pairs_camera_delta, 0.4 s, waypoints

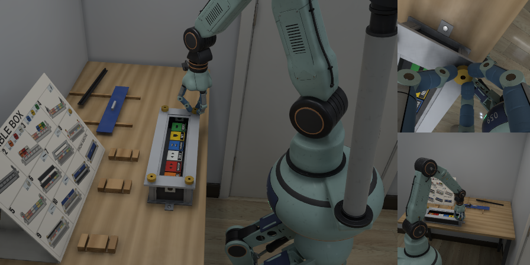R -10 -77 1327, -5 80 59, 100 7 0, 16, tips 0 -18 144, 15 5 145, -8 11 144. Base. Camera 1620, 6 -80 -59

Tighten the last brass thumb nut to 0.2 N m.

position x=-1 y=-2 z=+0 rotation rx=-0.4 ry=+6.0 rz=+4.3 grip=+25 thumb thumb_x=+1 thumb_y=+35 thumb_z=-27 index index_x=-46 index_y=-20 index_z=-49 middle middle_x=+34 middle_y=-35 middle_z=-48 | base forward=+0 left=+0 turn_left=+0.0
